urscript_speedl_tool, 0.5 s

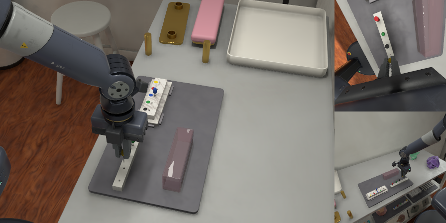R -100 750 617, -1 100 1, 97 1 -23, 9. Camera 833, 0 71 71, 100 0 0

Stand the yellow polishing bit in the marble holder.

speedl(in_tool([0.175, 0.005, -0.052, 0.00, 0.00, 0.00]), a=5)
rq_move(237)
